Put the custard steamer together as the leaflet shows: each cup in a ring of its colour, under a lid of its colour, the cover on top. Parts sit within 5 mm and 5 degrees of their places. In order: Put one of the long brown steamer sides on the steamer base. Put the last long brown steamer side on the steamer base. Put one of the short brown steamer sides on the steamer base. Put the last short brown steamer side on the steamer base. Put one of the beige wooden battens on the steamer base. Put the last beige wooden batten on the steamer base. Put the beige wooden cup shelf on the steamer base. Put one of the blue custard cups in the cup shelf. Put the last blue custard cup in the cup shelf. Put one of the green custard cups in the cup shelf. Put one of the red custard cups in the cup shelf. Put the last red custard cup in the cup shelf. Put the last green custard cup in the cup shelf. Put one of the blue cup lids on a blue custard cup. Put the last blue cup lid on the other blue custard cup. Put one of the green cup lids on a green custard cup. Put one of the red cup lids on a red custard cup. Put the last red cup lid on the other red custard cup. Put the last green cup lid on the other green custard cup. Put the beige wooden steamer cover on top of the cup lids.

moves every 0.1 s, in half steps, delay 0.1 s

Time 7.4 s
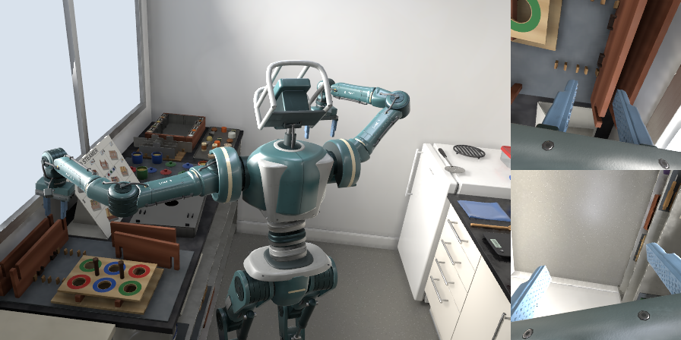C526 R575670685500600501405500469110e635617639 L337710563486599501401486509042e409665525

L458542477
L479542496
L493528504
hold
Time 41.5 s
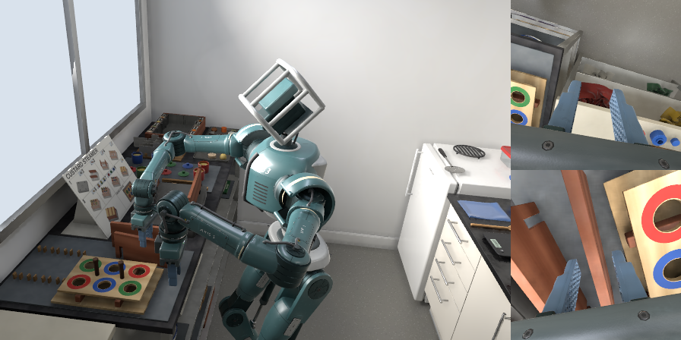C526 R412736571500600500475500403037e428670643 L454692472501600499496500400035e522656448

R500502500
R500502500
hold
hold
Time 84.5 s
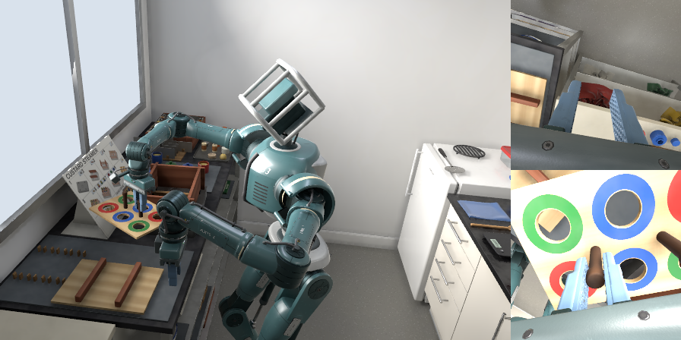C526 R408705582499600499425500566017e430653650 L454692472501600500496500400035e522657448

R525488625501548499500
R525488625501548499500
R522488625501548499500
R522488625500548500500
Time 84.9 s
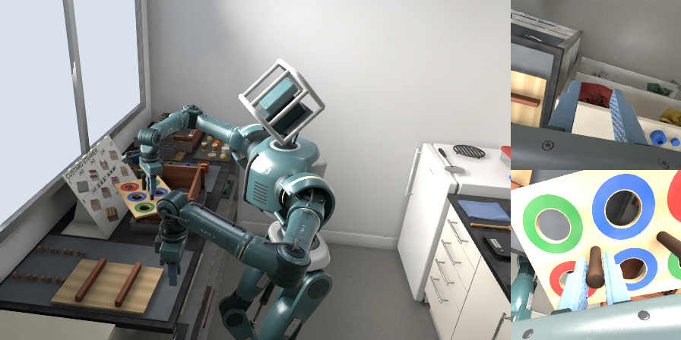C526 R413702610499600500456500590017e444653678 L454692472501600500496500400035e522656448

R524488623500548500500
R524488623501546499500
R521488617501544499500
R518490606501540499500
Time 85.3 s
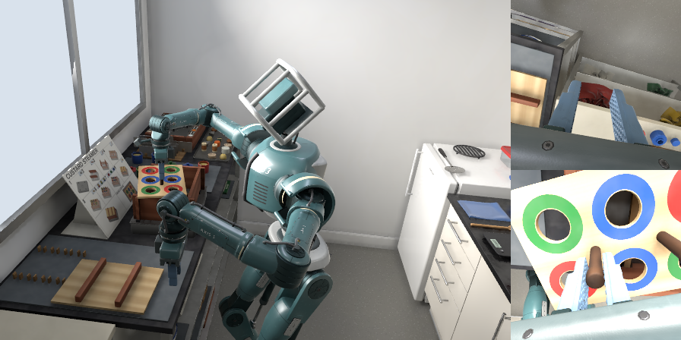C526 R417699636500600499488501599017e461657695 L454692472501600500496500400035e522656448

R515504583501532499500
R511520559503522500500
R506532531503512500500
R503534511
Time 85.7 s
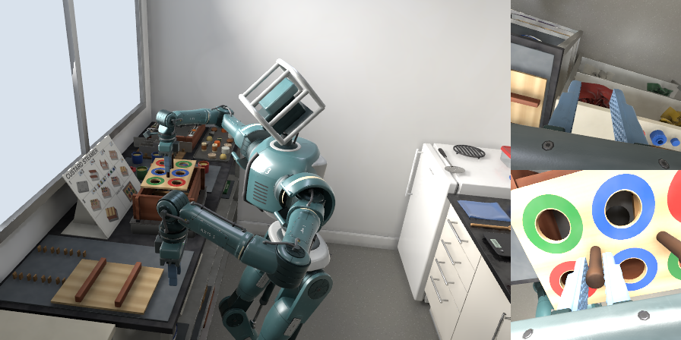C526 R420701649500600500505500600017e471660701 L454692472501600500496500400035e522656448

R501522501
R500508500500500500500
hold
hold
R499506499
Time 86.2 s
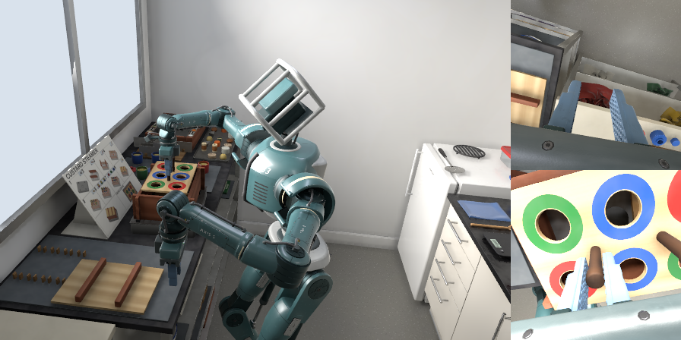C526 R420705649500600500506500600017e472661701 L454692472501600499496500400035e522656448

R499514499
R500520500
R500518500
R500516500
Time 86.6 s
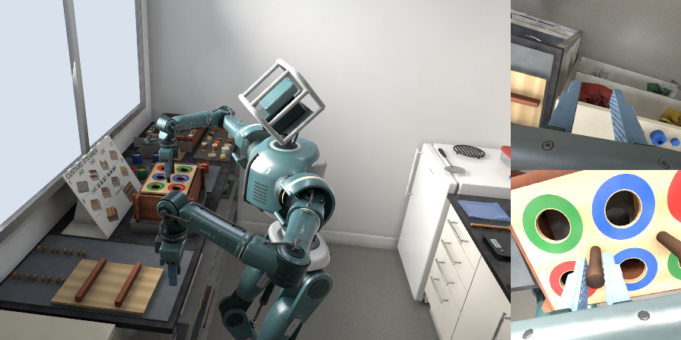C526 R420709649500600500506500600017e473661702 L454692472501600499496500400035e522656448

R500516500
hold
hold
hold
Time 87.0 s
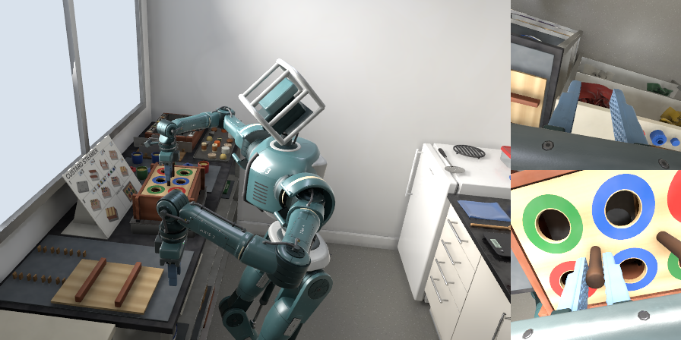C526 R419711649500600500506500600017e473662702 L454692472501600499496500400035e522656448

R500518500
R500538500
R501552501
R501556501501500501500
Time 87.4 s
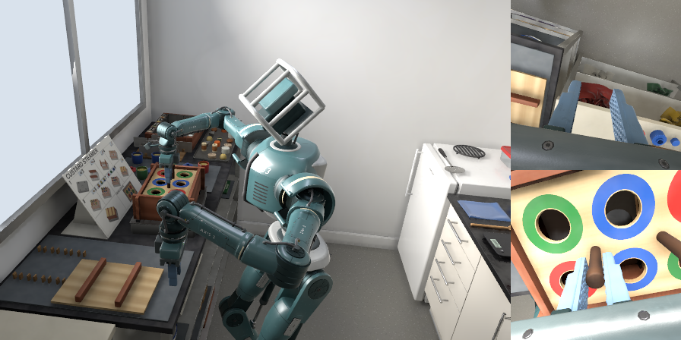C526 R419715649500600500506500600017e473662702 L454692472501600499496500400035e522656448

R503554500
R503548500
R500536500
R500526500
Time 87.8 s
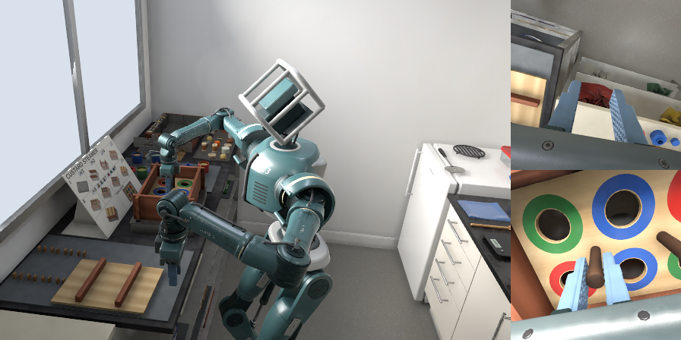C526 R420727649499600501506500600017e472663701 L454692472501600499496500400035e522656448

R500514500
hold
hold
R500500500500500500521
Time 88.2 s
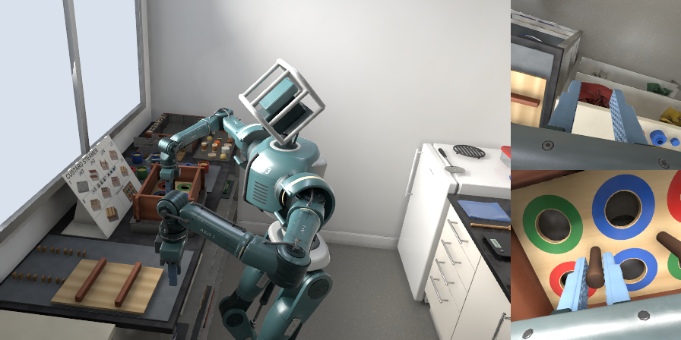C526 R420730649499600501506499600017e472663701 L455692472501600499496500400035e522656448

R500496500
R500476500
R499454501500500500540
R494434508500502500535
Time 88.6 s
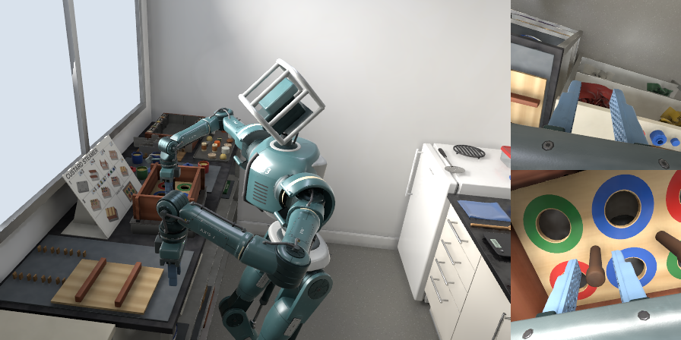C526 R420728649499600501506499600038e472663701 L454692472501600499496500400035e522656448

R487426521500504500500
R470438547500506500500
R453456569500510500500
R446468582499512499500
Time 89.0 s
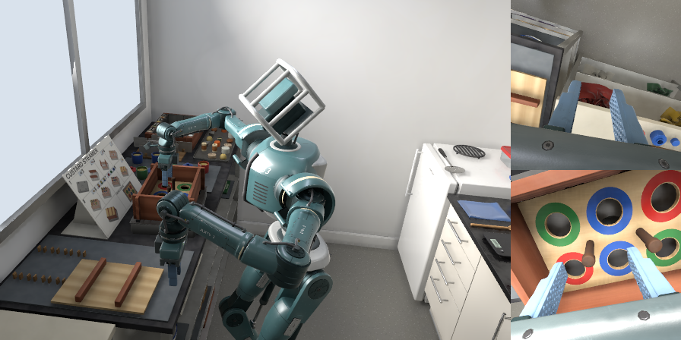C526 R417714654499600500508500600073e474662702 L455692472501600500496500400035e522656448

R443470585500512500500
R443470585500512500500
R443470585500512500500
R446470585501512501500
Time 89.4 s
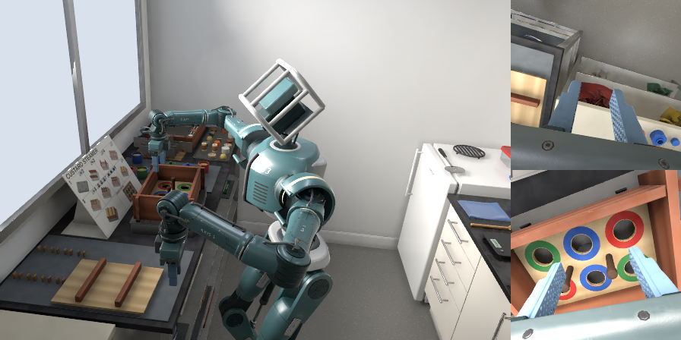C526 R404707674500600499518501598073e472661701 L454692472501600500496500400035e522656448

R447472580501512501500
R459476563503510500500e473486487 Le501500501
R470484544503506500500
R483492523
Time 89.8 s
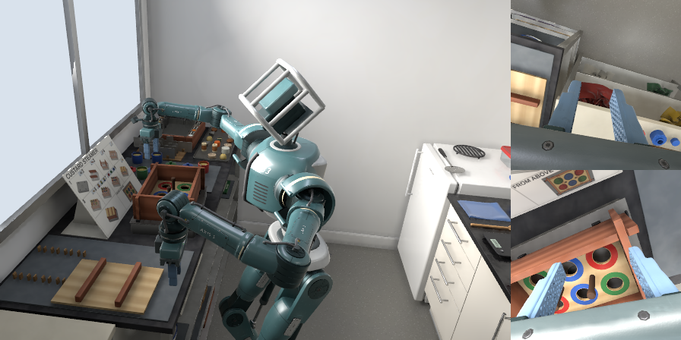C526 R394701688500600499526501597073e467659699 L454692472501600499496500400035e522656448

R494500508500502500500
hold
hold
hold
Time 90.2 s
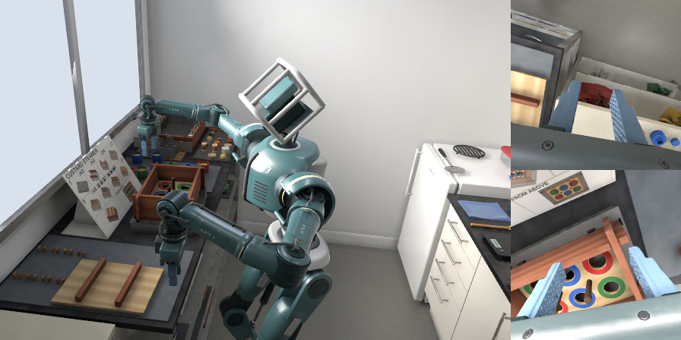C526 R393701690500600499527501596073e466659698 L454692472501600499496500400035e522656448

B499498501
B497495502
B494491504
B492486505
B489482507
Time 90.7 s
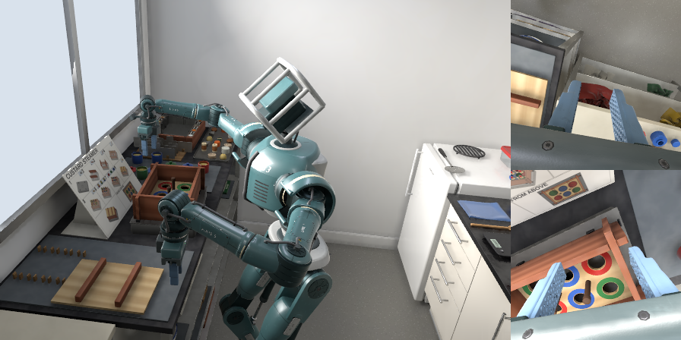C526 R393701691500600499526501597073e466659700 L456692474501600500497500400035e523656450

B487479508
B485476510
B484473511
B482470512
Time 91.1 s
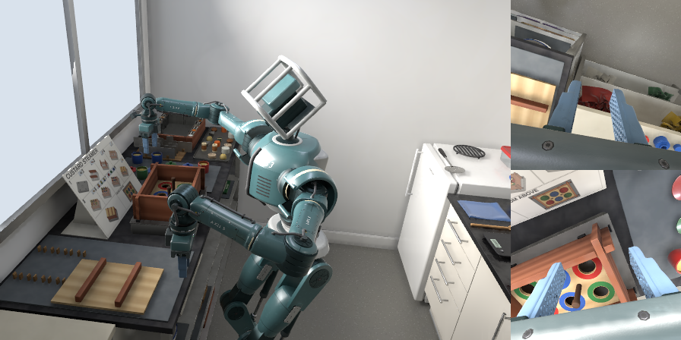C526 R392701699500600499523501597073e465659711 L461692483501600500499500400035e530656462

B480467513
B479465514
B478463515
B477462515
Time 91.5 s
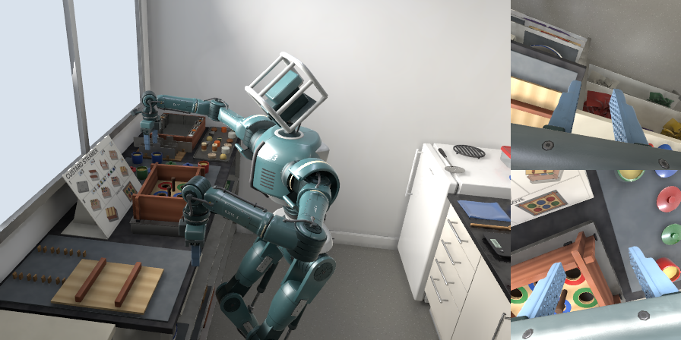C526 R391701708500600499520501598073e464659721 L467692494501600500503500400035e536656474

B476461516
B476460516
B476459516
B476459516
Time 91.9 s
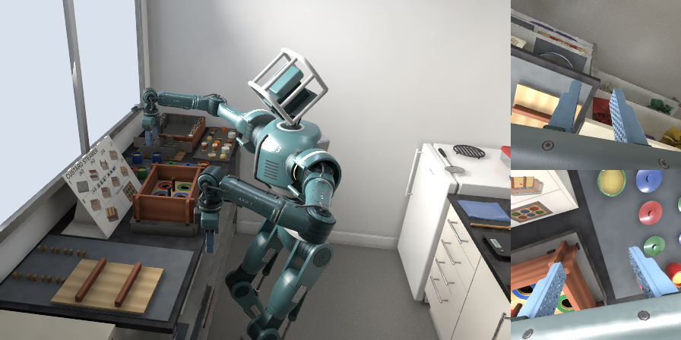C526 R389701720500600499516501599073e461659736 L475692510501600500507500400035e545656493

B476460516
B477461516
B477462515
B478464515
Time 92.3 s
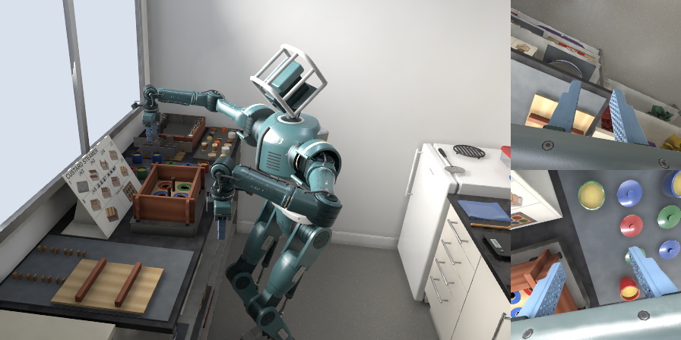C526 R387701732500600499511501599073e458659752 L482692526501600500512500401035e552656513

B479466514
B481468513
B483470512
B485474510
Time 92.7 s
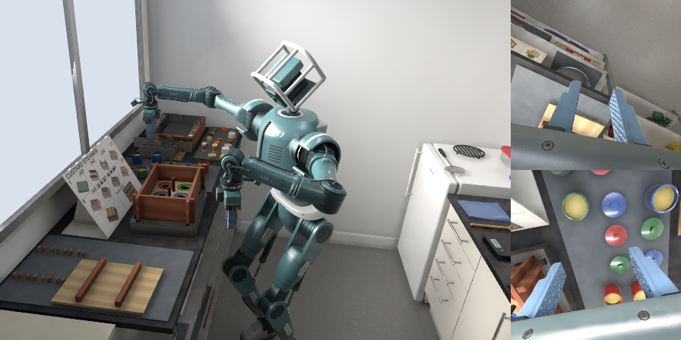C526 R384701742500600499507501600073e454659765 L488692541501600500516500401035e559656530

B486477509
B488481508
B490484507
B493488505
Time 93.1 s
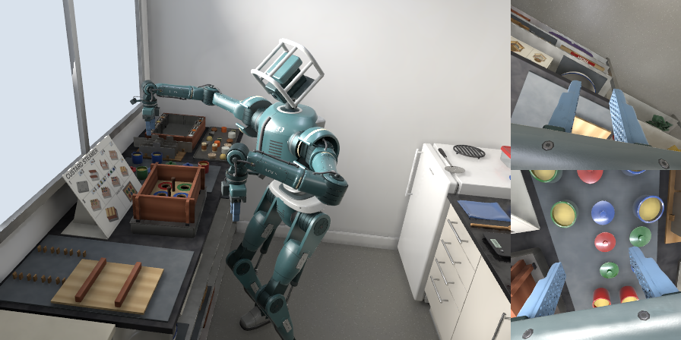C526 R382701750500600499504501600073e451659774 L491692551501600500519499402035e562656542

B495492503
B497496501
hold
hold
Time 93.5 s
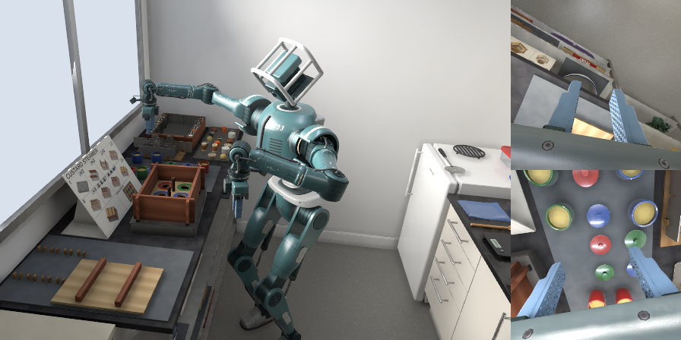C526 R381701752500600499503501600073e450659777 L492692555501600500520499402035e564656547

hold
hold
hold
R486514514500502506500
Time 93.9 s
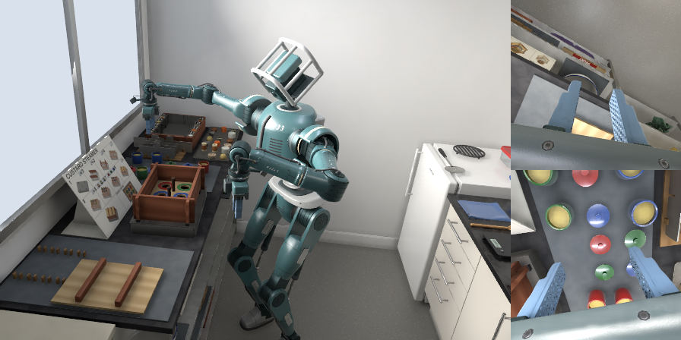C526 R381701752500600499503501600073e451659777 L492692555501600500520500402035e564656547

R472528528503504511500
R455546545504508518500
R440556556503510523500
R433564563503510525500
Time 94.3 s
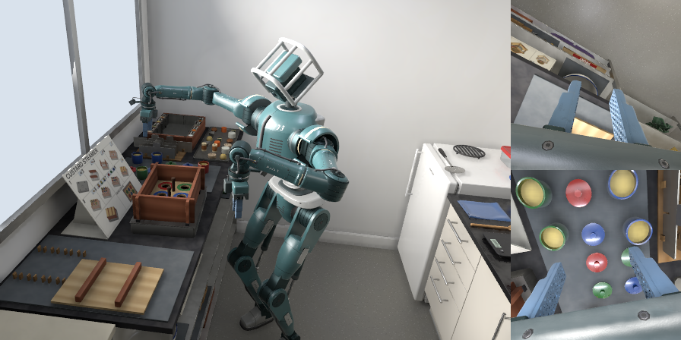C526 R372709761489599501508500600073e451660778 L492692555501600500520500402035e564656547

R433566563503510528500
R438568559504510527500
R445572555501508524500
R457580539501506518500
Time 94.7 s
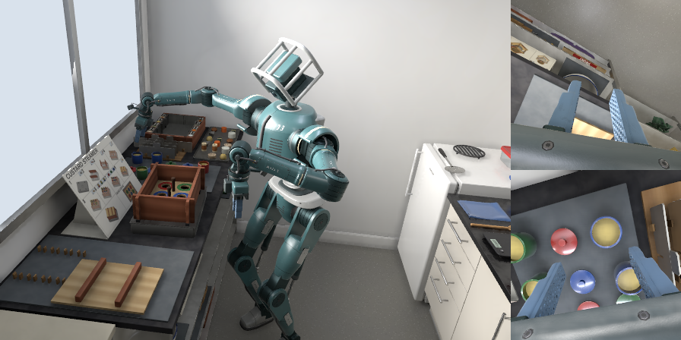C526 R361722772473596505515499599073e450662777 L492692555501600500520500402035e564656547

R472582525501504513500
R486570511
R496552504
R500530500
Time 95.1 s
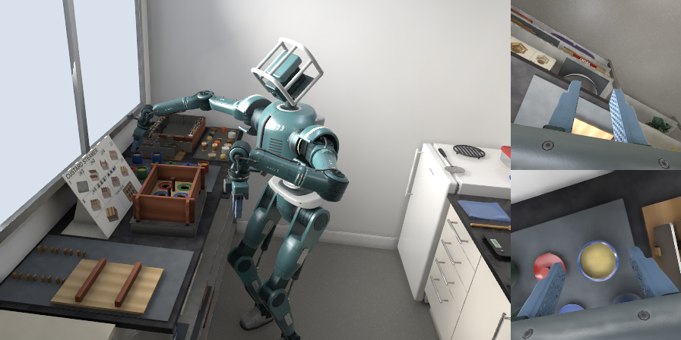C526 R356737776466594506517500599073e447666774 L492692555501600500520500402035e564656547

hold
hold
hold
R500522500
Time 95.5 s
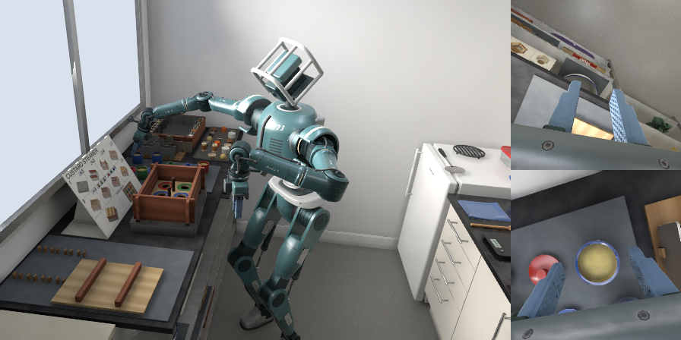C526 R356739776466594506517500599073e446667773 L492692555501600500520500402035e564656547

R499544499
R499554499
R499544499
R500526500
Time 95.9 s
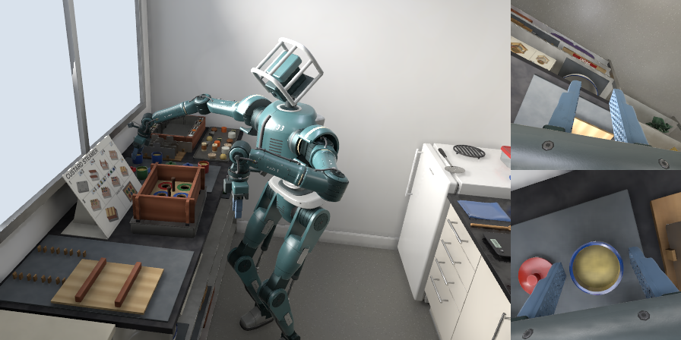C526 R355748776466594506517500599073e445670771 L492692555501600500520500402035e564656547

R500510500500500503473
R499502501
R500502500500500500500
hold
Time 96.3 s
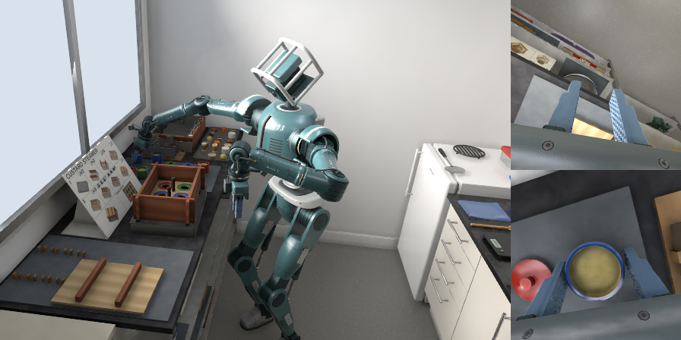C526 R355750776465594506517500599058e444671770 L492692555501600500520500402035e564656547

hold
hold
hold
R500480500
R501458499
